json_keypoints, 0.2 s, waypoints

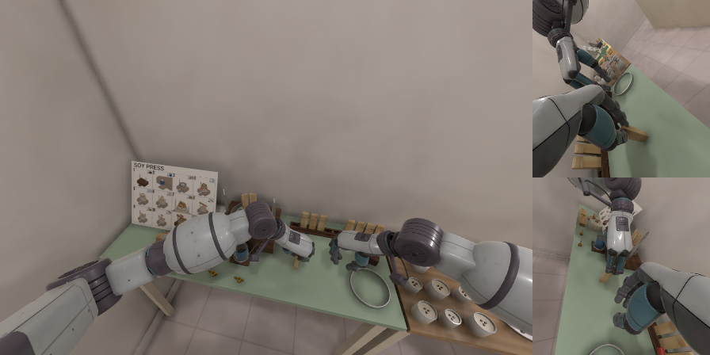R 506 -213 132, 0 0 -100, 62 78 0, 20, tips 21 38 153, 34 78 155, 9 78 155. L 539 -62 97, 29 -7 -95, 12 99 -3, 3, tips 21 -48 153, 34 -71 154, 9 -71 154. Base. Head 6 38. Camera 156 9 745, 78 8 -62, 11 -99 0
{"right": {"points": [505.4, -213.1, 252.4, 493.6, -228.3, 132.3, 518.3, -197.4, 132.5], "thumb": [21.3, 38.0, 153.1], "index": [33.9, 77.8, 154.9], "middle": [9.2, 78.0, 154.5]}, "left": {"points": [503.9, -53.8, 211.8, 540.6, -50.7, 97.1, 537.9, -73.1, 97.8], "thumb": [21.2, -47.8, 153.0], "index": [33.6, -70.5, 154.2], "middle": [9.0, -71.0, 154.1]}, "base": [0.0, 0.0, 0.000], "head": [0.106, 0.667]}

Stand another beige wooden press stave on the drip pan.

{"right": {"points": [505.1, -213.0, 252.8, 493.8, -228.0, 132.7, 517.7, -197.5, 132.9], "thumb": [21.3, 38.1, 153.1], "index": [33.9, 78.0, 154.8], "middle": [9.2, 77.6, 154.3]}, "left": {"points": [505.7, -53.9, 225.9, 540.8, -51.9, 110.7, 538.6, -71.8, 111.4], "thumb": [24.1, -68.4, 145.2], "index": [31.7, -60.9, 150.8], "middle": [8.3, -62.2, 149.8]}, "base": [0.3, 0.2, -0.001], "head": [0.098, 0.669]}
